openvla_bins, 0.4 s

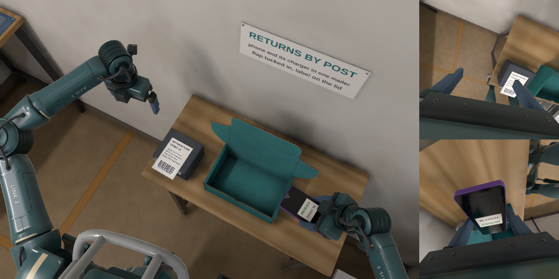R 280 198 945, -34 9 94, -59 76 -29, 74. L -206 -104 980, 4 40 92, 93 33 -18, 110. Base. Camera 1055, -4 -40 -92

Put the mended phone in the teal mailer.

64 98 144 128 129 131 157 128 128 128 128 128 128 255 128 128 128
